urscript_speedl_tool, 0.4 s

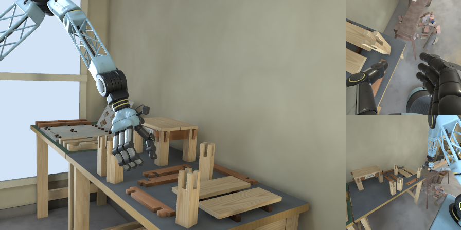R -85 310 1076, 44 87 -22, -56 7 -83, 78, tips 0 -52 176, 30 49 178, 0 49 178, -30 49 178. Base. Camera 565, 1 15 99, 100 -5 0

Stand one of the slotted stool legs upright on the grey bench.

speedl(in_tool([0.153, -0.186, 0.036, -0.13, -0.08, 0.05]), a=5)
rq_move(123)
set_thumb([0.000, 0.000, 0.000])
set_index([0.000, 0.000, 0.000])
set_middle([0.000, 0.000, 0.000])
set_ring([0.000, 0.000, 0.000])
set_base([0.000, 0.000, 0.000])
